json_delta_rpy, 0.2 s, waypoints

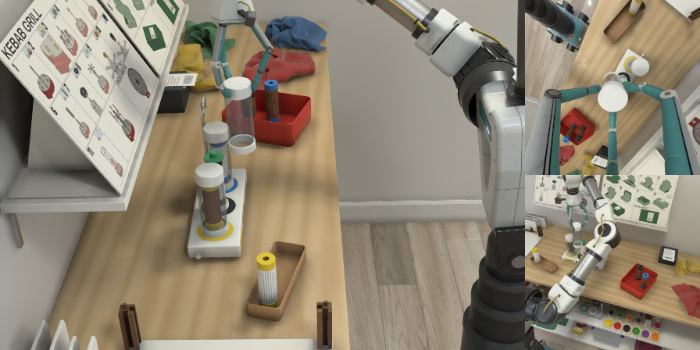R 570 -86 333, 0 0 -100, 100 2 0, 52, tips 0 -31 199, 29 16 199, -28 17 199. Base. Camera 401 1331 1042, 8 -84 -54, -100 -6 -5

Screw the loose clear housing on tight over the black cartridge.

{"arm": {"position": {"x": 52.8, "y": -0.8, "z": 2.7}, "rotation": {"roll": -0.4, "pitch": 0.2, "yaw": 12.5}, "grip": 0.21, "thumb": {"thumb_x": 0.0, "thumb_y": 10.1, "thumb_z": -2.3}, "index": {"index_x": -13.6, "index_y": -7.9, "index_z": -3.0}, "middle": {"middle_x": 13.7, "middle_y": -8.5, "middle_z": -3.8}}}
